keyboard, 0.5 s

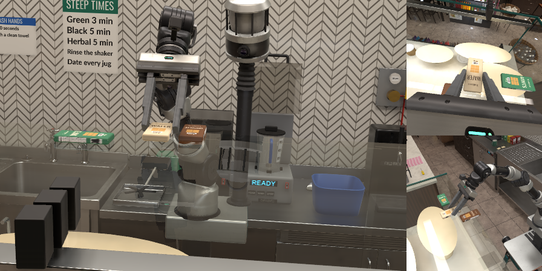R -75 229 1046, -6 69 -72, -100 0 8, 49. Camera 1776, 1 23 97, 100 -4 0

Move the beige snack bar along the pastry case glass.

> f17 z31
